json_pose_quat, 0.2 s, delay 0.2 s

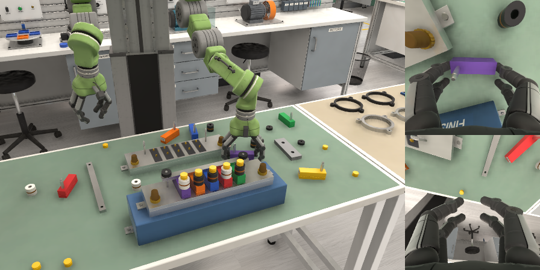R 418 -179 168, -19 -11 -97, 47 -88 1, 30, tips 18 -23 146, 18 23 147, -18 23 146, -18 -23 146. L 530 288 23, 0 0 -100, 20 98 0, 75, tips 18 46 146, 18 -45 146, -18 -55 147, -18 54 147. Base. Camera 1433 -18 680, -84 16 -52, 19 98 0
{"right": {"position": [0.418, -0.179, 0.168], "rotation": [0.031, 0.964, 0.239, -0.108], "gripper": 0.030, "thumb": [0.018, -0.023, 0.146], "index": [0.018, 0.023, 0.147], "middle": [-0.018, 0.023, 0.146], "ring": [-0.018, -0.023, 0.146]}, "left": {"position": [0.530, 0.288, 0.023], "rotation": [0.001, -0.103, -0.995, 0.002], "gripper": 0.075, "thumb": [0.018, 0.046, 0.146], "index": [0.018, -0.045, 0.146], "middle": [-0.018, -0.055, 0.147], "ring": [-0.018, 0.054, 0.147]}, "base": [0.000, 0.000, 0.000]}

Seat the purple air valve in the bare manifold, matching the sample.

{"right": {"rotation": [0.031, 0.965, 0.239, -0.107], "gripper": 0.031, "thumb": [0.018, -0.022, 0.146]}, "left": {"position": [0.528, 0.274, 0.073], "rotation": [0.000, -0.043, -0.999, -0.001], "gripper": 0.061, "thumb": [0.019, 0.037, 0.145], "index": [0.018, -0.031, 0.145], "ring": [-0.018, 0.054, 0.146]}}
